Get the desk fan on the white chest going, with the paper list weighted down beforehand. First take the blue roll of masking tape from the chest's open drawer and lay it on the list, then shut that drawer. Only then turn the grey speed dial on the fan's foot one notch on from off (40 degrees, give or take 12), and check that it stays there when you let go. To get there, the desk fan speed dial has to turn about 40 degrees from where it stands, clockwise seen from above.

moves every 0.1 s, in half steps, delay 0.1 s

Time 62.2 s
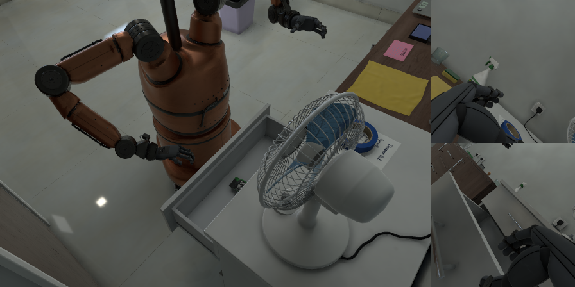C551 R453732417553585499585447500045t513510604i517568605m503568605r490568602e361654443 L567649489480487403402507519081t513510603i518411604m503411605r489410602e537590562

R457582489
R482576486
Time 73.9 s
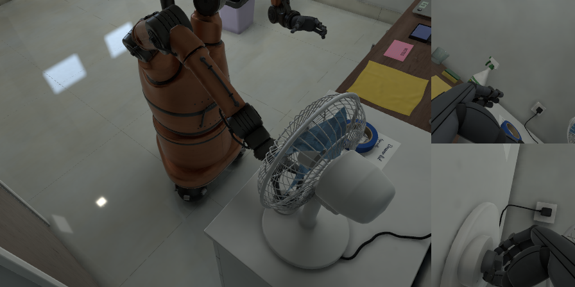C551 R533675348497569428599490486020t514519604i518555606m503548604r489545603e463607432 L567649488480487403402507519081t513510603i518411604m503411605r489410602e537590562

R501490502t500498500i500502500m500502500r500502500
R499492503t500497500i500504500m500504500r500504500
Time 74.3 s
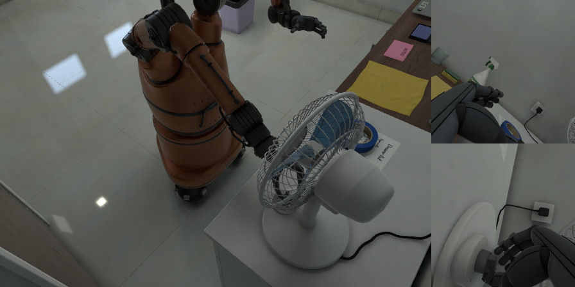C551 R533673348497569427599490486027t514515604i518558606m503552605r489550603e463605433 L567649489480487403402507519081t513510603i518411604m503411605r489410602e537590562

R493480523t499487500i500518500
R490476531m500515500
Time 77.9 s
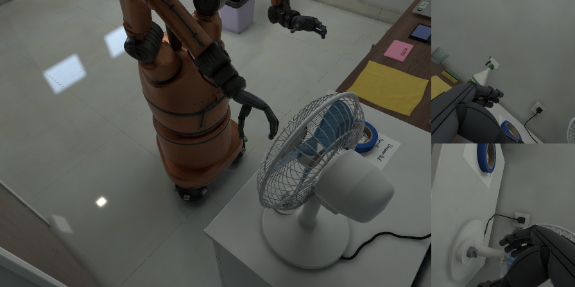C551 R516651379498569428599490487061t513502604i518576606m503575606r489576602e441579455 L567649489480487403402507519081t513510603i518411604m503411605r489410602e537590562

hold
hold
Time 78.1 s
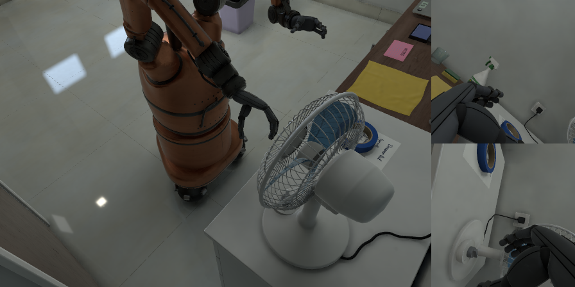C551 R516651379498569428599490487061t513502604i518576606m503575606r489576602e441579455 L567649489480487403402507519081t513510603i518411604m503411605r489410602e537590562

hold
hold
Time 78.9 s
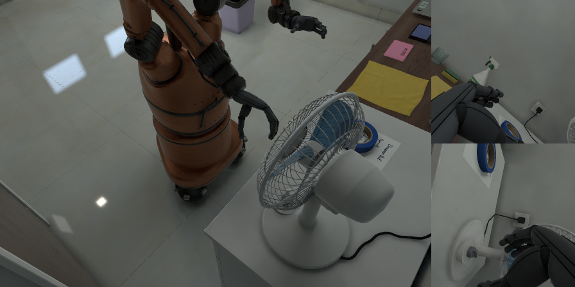C551 R516651379498569428599490487061t513502604i518576606m503575606r489576602e441579455 L567649489480487403402507519081t513510603i518411604m503411605r489410602e537590562

hold
hold
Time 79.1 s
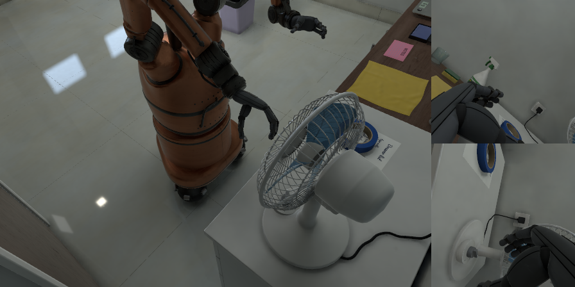C551 R516651379498569428599490487061t513502604i518576606m503575606r489576602e441579455 L567649489480487403402507519081t513510603i518411604m503411605r489410602e537590562

hold
hold
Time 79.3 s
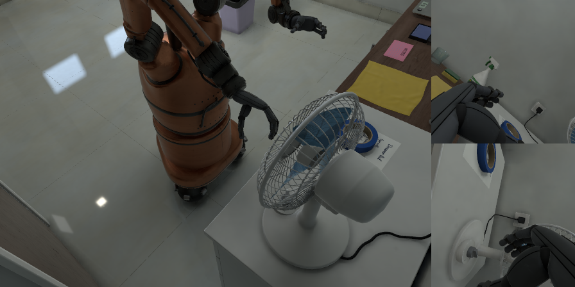C551 R516651379498569428599490487061t513502604i518576606m503575606r489576602e441579455 L567649489480487403402507519081t513510603i518411604m503411605r489410602e537590562

hold
hold
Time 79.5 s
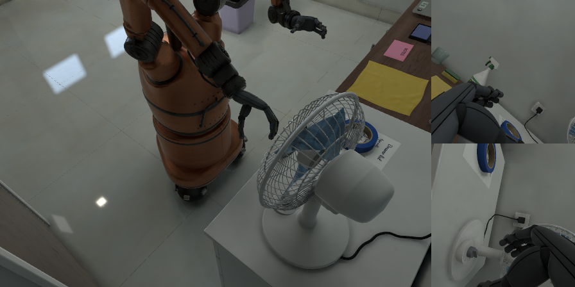C551 R516651379498569428599490487061t513502604i518576606m503575606r489576602e441579455 L567649489480487403402507519081t513510603i518411604m503411605r489410602e537590562

hold
hold
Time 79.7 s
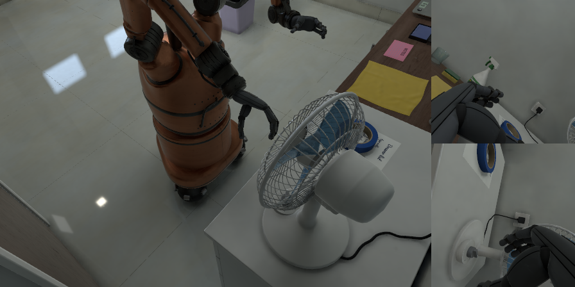C551 R516651379498569428599490487061t513502604i518576606m503575606r489576602e441579455 L567649489480487403402507519081t513510603i518411604m503411605r489410602e537590562

hold
hold
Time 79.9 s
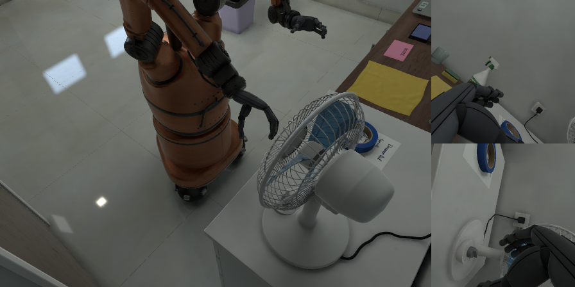C551 R516651379498569428599490487061t513502604i518576606m503575606r489576602e441579455 L567649489480487403402507519081t513510603i518411604m503411605r489410602e537590562

hold
hold
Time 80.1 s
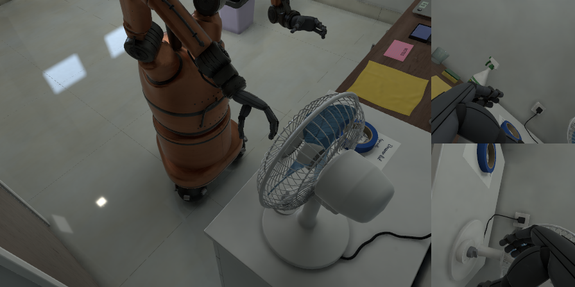C551 R516651379498569428599490487061t513502604i518576606m503575606r489576602e441579455 L567649489480487403402507519081t513510603i518411604m503411605r489410602e537590562

hold
hold
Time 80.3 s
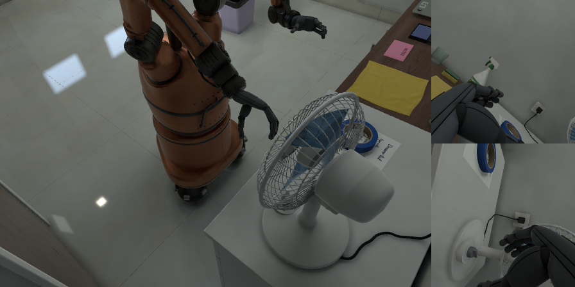C551 R516651379498569428599490487061t513502604i518576606m503575606r489576602e441579455 L567649489480487403402507519081t513510603i518411604m503411605r489410602e537590562

hold
hold
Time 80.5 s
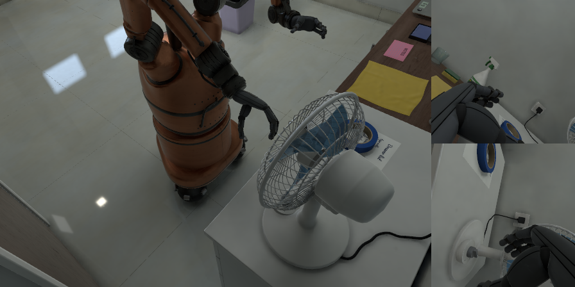C551 R516651379498569428599490487061t513502604i518576606m503575606r489576602e441579455 L567649489480487403402507519081t513510603i518411604m503411605r489410602e537590562

hold
hold
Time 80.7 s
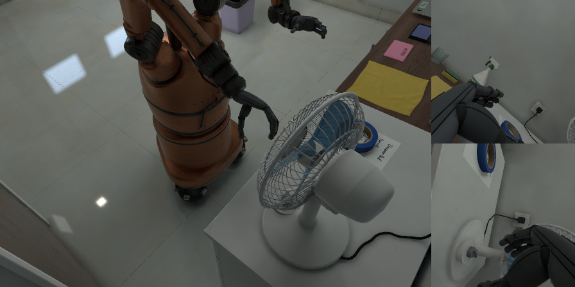C551 R516651379498569428599490487061t513502604i518576606m503575606r489576602e441579455 L567649489480487403402507519081t513510603i518411604m503411605r489410602e537590562

hold
hold
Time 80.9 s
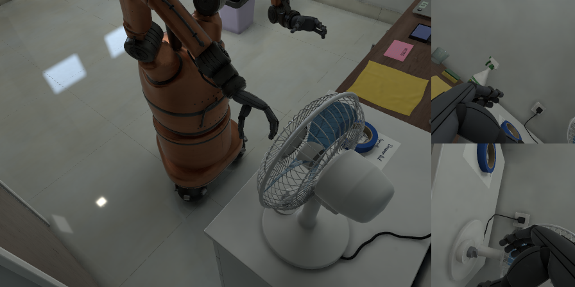C551 R516651379498569428599490487061t513502604i518576606m503575606r489576602e441579455 L567649489480487403402507519081t513510603i518411604m503411605r489410602e537590562

hold
hold
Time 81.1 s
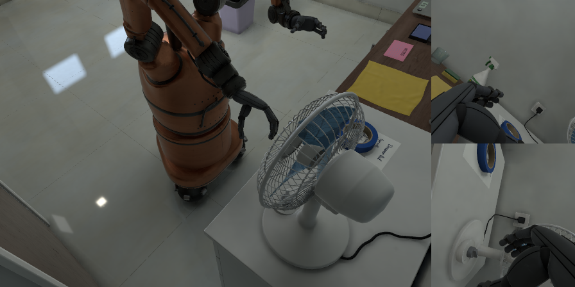C551 R516651379498569428599490487061t513502604i518576606m503575606r489576602e441579455 L567649489480487403402507519081t513510603i518411604m503411605r489410602e537590562

hold
hold
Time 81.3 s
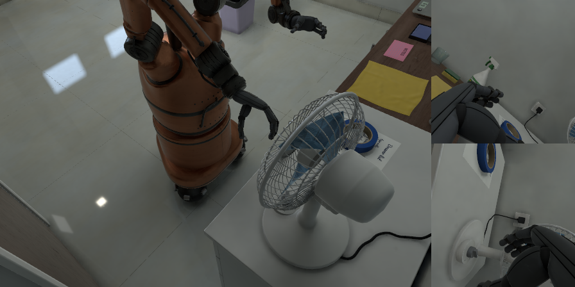C551 R516651379498569428599490487061t513502604i518576606m503575606r489576602e441579455 L567649489480487403402507519081t513510603i518411604m503411605r489410602e537590562

hold
hold
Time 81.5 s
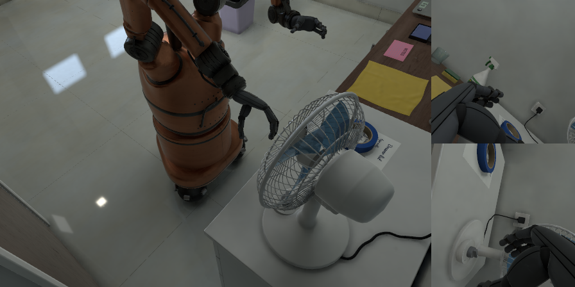C551 R516651379498569428599490487061t513502604i518576606m503575606r489576602e441579455 L567649489480487403402507519081t513510603i518411604m503411605r489410602e537590562

hold
hold
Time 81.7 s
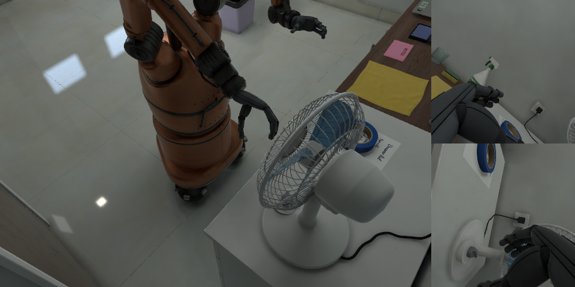C551 R516651379498569428599490487061t513502604i518576606m503575606r489576602e441579455 L567649489480487403402507519081t513510603i518411604m503411605r489410602e537590562

hold
hold
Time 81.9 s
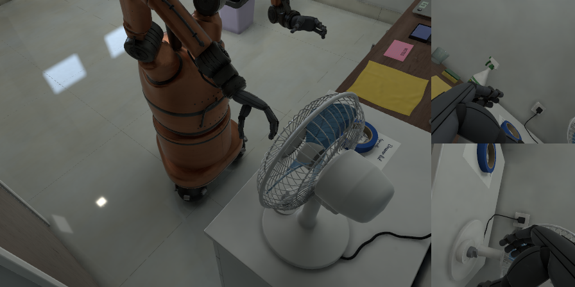C551 R516651379498569428599490487061t513502604i518576606m503575606r489576602e441579455 L567649489480487403402507519081t513510603i518411604m503411605r489410602e537590562

done
